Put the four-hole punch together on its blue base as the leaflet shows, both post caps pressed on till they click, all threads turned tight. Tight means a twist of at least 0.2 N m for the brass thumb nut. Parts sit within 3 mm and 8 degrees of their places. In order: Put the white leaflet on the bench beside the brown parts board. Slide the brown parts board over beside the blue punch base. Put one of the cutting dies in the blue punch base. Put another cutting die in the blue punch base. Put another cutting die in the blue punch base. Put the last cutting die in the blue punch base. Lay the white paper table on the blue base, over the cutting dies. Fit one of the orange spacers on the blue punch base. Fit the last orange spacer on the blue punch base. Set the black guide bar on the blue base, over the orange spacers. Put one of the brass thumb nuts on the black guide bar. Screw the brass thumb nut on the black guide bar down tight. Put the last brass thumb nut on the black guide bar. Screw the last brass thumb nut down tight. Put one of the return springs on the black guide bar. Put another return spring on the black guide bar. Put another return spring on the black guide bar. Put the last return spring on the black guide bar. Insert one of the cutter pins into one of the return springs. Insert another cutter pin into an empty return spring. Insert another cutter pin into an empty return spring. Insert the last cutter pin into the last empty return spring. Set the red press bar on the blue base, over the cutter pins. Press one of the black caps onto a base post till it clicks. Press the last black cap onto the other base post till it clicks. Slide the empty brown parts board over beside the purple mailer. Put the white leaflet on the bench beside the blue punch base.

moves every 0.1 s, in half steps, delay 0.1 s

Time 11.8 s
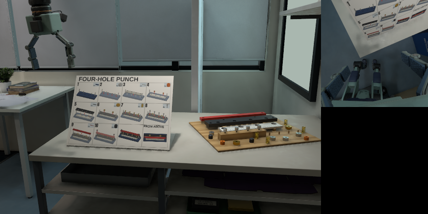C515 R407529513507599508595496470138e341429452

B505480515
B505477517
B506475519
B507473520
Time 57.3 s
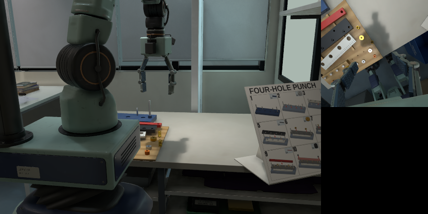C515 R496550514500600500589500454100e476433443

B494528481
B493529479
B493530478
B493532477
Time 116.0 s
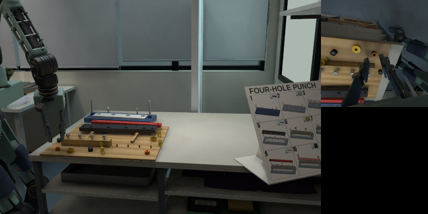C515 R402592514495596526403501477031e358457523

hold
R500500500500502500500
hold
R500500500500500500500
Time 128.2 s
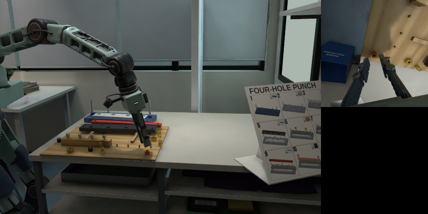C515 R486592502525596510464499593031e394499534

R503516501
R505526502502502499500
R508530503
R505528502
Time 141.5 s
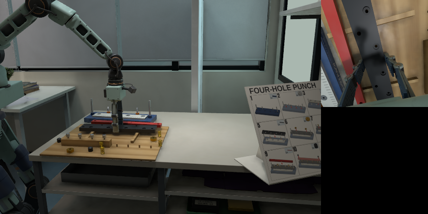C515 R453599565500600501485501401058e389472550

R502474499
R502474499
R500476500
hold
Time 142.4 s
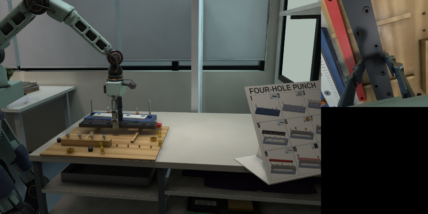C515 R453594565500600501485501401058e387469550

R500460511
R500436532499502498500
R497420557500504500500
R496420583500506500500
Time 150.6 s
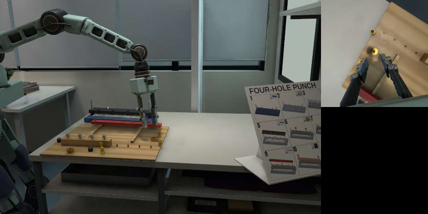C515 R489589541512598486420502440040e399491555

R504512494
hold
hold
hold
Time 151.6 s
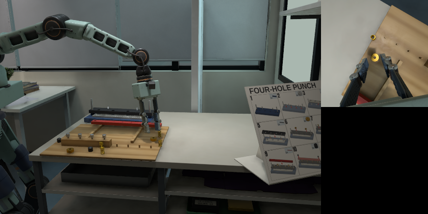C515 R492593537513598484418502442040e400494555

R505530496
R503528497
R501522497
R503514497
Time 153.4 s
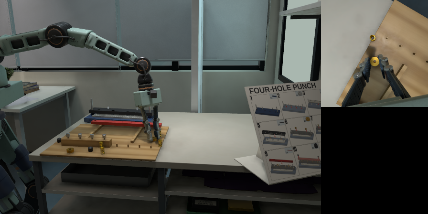C515 R492601536512598485418501442025e402501555

R500452504
R497448514
R489452543
R481460572
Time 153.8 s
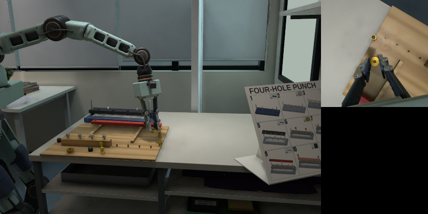C515 R492590538513598485418502442025e401495555

R473466596
R470472606e483448545
R471478612e484456547
R471482612
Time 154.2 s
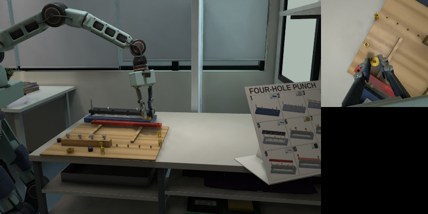C515 R487584557513598484419501442025e397482564

R472486614
R469490613
R469492613
R471492612
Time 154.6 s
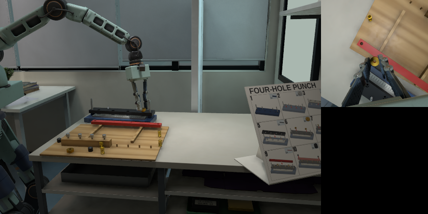C515 R479581584513598484419501442025e394475576

R471498612
R471502608
R475506591e494506541
R480510574
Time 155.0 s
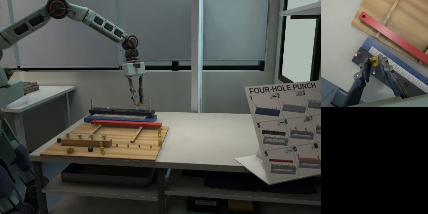C515 R473581605512598484419501442025e391473589

R487514548
R493514526
R497508510
hold
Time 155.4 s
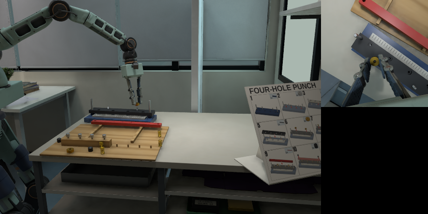C515 R470583617512598484419501442025e391475595

hold
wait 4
R501506502
R501510502
R501510502
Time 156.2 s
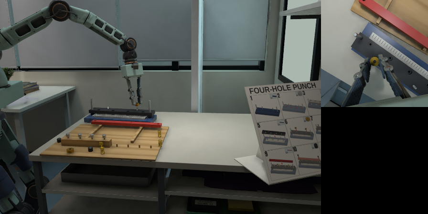C515 R470584617512598485419501442025e391475595

R500506500
R499504498
R501506497
R502506499
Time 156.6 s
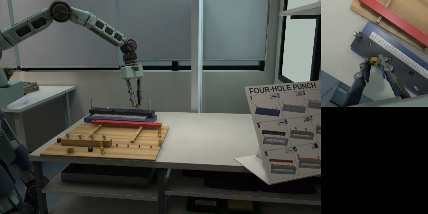C515 R470586617512598485419501442025e391476595

R500506500
R498504501
hold
hold
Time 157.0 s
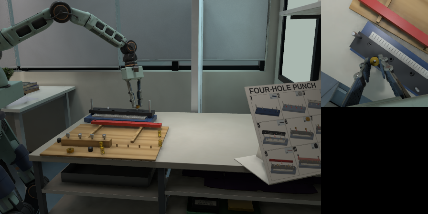C515 R470587617512598485419501442025e391477595

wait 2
R500504500
R500506500
hold
R501502502500500500515
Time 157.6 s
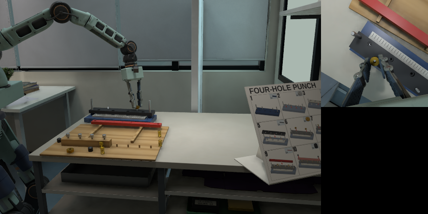C515 R470588617512598485419501442025e392477595

hold
hold
hold
hold
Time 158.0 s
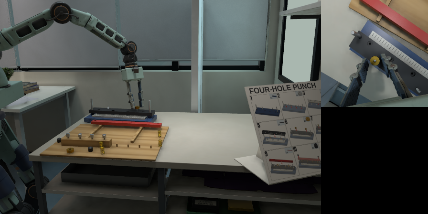C515 R470588617512598485419501442040e392478595

hold
R500482500500498500500
R499464498500494500500
R499452498502472499500
R499452498503448501500
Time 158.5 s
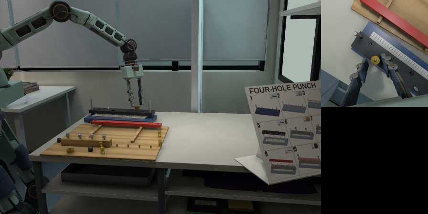C515 R470584617512598485420501440040e391475595

R499458496501428504500
R499468496501418504500
R499478498501416504500e499484438
R499482496501414504496e503494437
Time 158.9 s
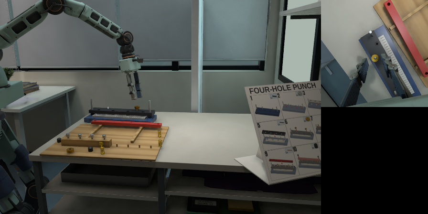C515 R469576617517598492451501413040e388467586

R500488496502414506500
R501490497500412504500
R502492499500412504500
R500494500500414504500
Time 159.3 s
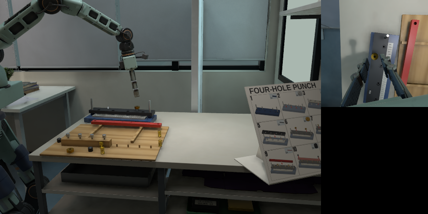C515 R470571616515599505522501402036e389467573

R502496499499412503500
R502496499497414503500
R502498499497414503500
R502500499496414501500e521538483
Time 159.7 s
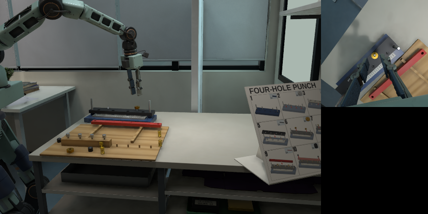C515 R470570616509599511572501430036e392473566

R502500499496412500500
R503500501496412500500
R501502502496414500500
R501504502496414500500
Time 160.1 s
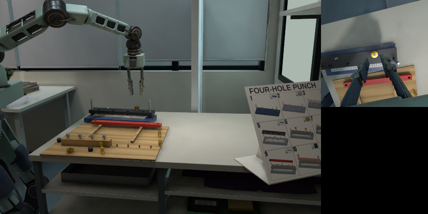C515 R470570615501599510600500496036e397481564

R501504502497412499500
R501506502497412497500
R501508502497412497500
R499508503497412497500e507522502
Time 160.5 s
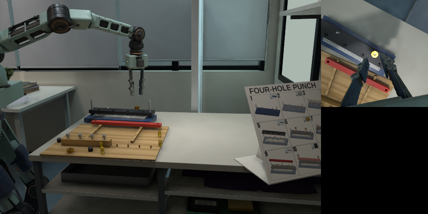C515 R470571616496600507582499558036e399486566

R499510503499414496500
R500512500499414496500
R500514500500414494500
R499518503500416496500
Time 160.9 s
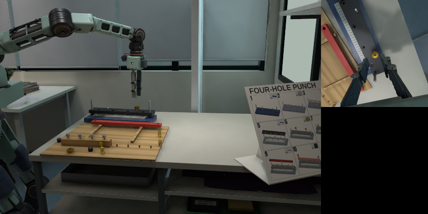C515 R470572616496600503537499593036e400490567

R500520500500428496500
R500522500501440497500
R498522501501460497500
R500522500501478497500
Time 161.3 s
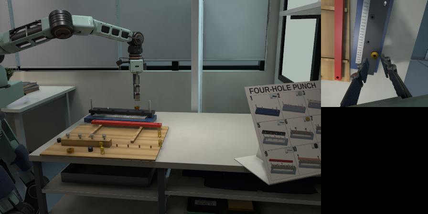C515 R470577616499600501475499597036e401492565

R500514500500492500500
R499504498500498500500
hold
hold
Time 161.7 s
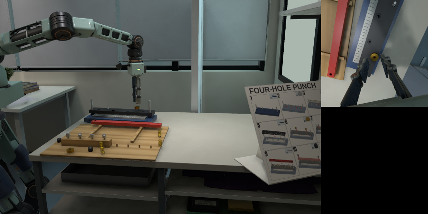C515 R470580616500600501465499594036e401493564

hold
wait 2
R501506502
R501514502
R501524502e503516497
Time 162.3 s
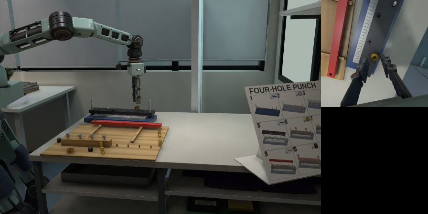C515 R470581616500600502465499594036e401493564

R500530500e506518498
R500528500e504516499
R500522500
R500514500499500498500
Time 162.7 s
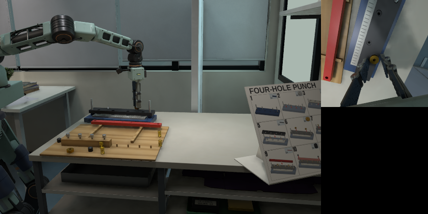C515 R470586616500600502465499594036e402496564

R500510500
hold
hold
R500500500500500500464
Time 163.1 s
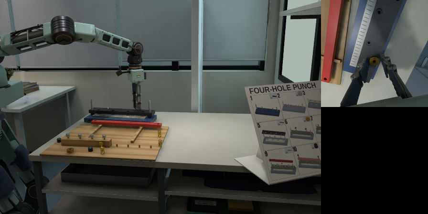C515 R470588616501600501465499594036e402497564

hold
hold
hold
hold
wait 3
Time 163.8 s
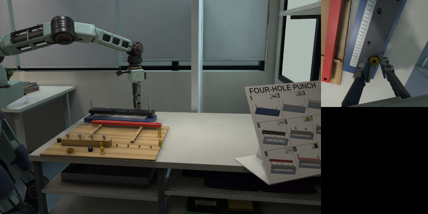C515 R470588616501600501465499594026e402497564

hold
hold
R500500500500528500500
R500500500500558500500
R500500500500582500500
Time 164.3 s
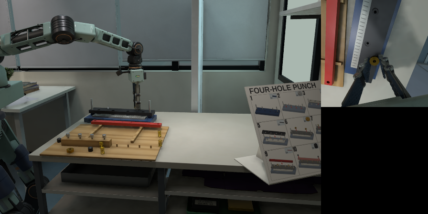C515 R470588616501600501479499598026e402497564

R500500500501598502500e497490510
R500500500501606502500
R500498500500606500500
R499498503500608500500e495486510
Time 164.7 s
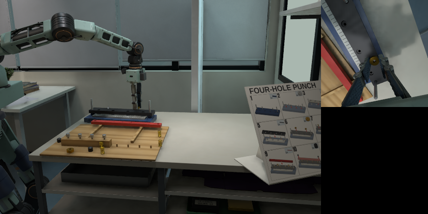C515 R470588616500600501550499587026e402494566

R499498503500608500500
R501498502500610500500
R501498502500608500500
R501498502500608500500
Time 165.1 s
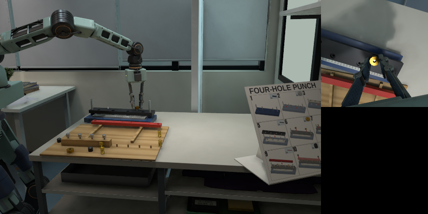C515 R470588616500600501597499523026e401491569

R501498502500606500500e497488514
R501498502500606500500
R501498502500608500500
R501498502500608500500
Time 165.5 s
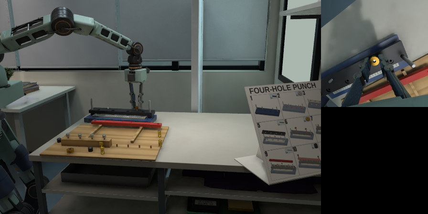C515 R470589616500600501584500446026e400488573

R501498502502608499500
R501498502502608499500e495488515
R503498501500608500500
R503498501500608500500
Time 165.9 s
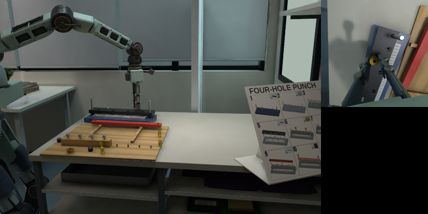C515 R470589616500600501518501402026e399485577

R503498501500608500500
R503498501500608500500
R503498501499608498500e494490517
R503498501499610498500
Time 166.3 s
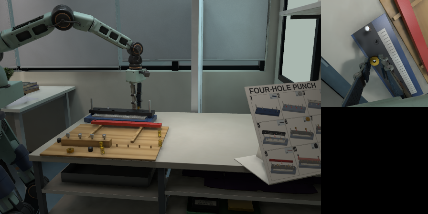C515 R470589617500600501450501414026e397484582

R503498501500608500500
R503498501500606500500
R500498500499608498500
R500498500499608498500
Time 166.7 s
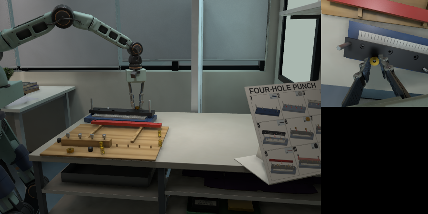C515 R470589617500600502401500487026e396482587

R500498500500608500500
R501498502500608500500
R501498502500604500500e495500519
R501498502500590500500
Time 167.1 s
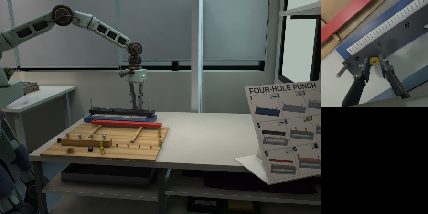C515 R470589617500600502423499564026e394481592

R501498502500568500500
R501498502500538500500
hold
R501498502500502500500
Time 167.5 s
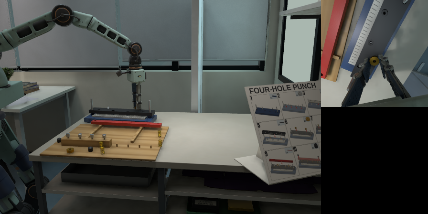C515 R470589617500600501455499589026e394481595

hold
hold
R501498502500498500510
R501498502500498500509
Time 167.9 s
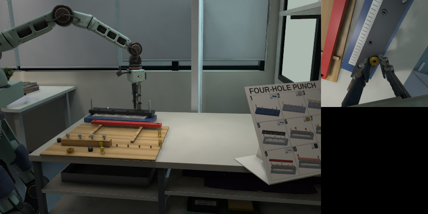C515 R470589617500600501456499590027e394481596

hold
hold
R499502496500496500500
R499500498500474500500
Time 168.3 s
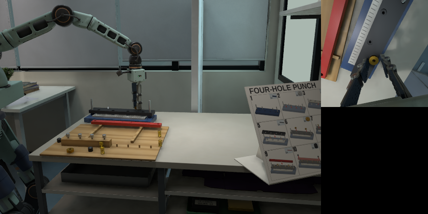C515 R470589617500600501455499589035e394482596

R500500500500446500500
R500500500500422500500
R500500500500404500500
R500500500500398500500
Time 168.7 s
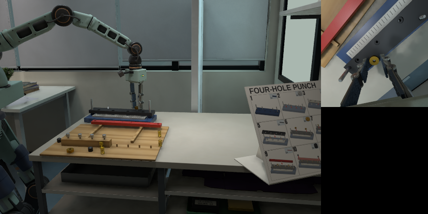C515 R470589617500600501426499568035e394481593

R500500500500396500500
R499502498500396500500e507502469
R499500498500394500500
R500500500500394500500
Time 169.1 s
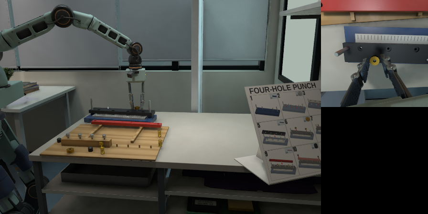C515 R470589617500600501401501487035e396482588

R501500502500396500500
R500500500500398500500
R499500498500396500500
R500500500500396500500e506510472
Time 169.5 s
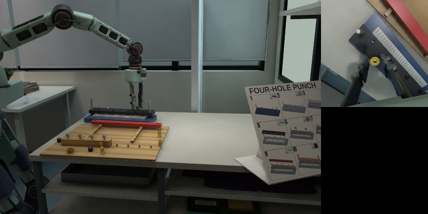C515 R470589617501600501440501420035e397483583

R501500502500396500500
R500500500500396500500
R499500498500394500500
R500500500500396500500
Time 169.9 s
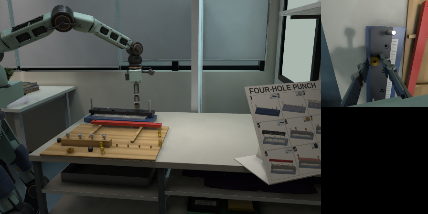C515 R470589617501600501514501401035e398485578

R500500500500396500500
R500502500500396500500
R499502498500396500500e507516478
R500500500500396500500
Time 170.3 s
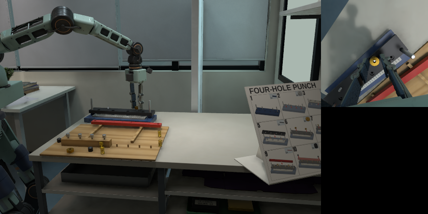C515 R470589616500600501580500440035e399487574

R500500500500396500500
R500500500499396498500
R500500500499396498500e505516481
R500500500500396500500
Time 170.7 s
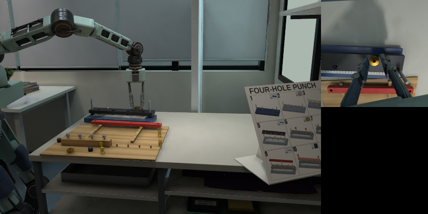C515 R470589616501600501600499505035e400490570

R500500500500396500500
R500500500500396500500
R498502501500396500500
R500502500500396500500
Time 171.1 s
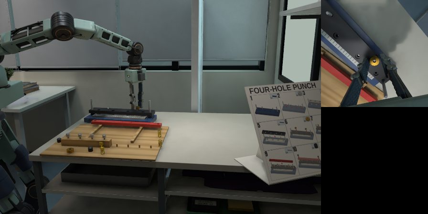C515 R470588616500600501559499581035e401493567

R500500500499396498500e506516487
R500500500499394498500
R500500500500398500500
R500500500500414500500
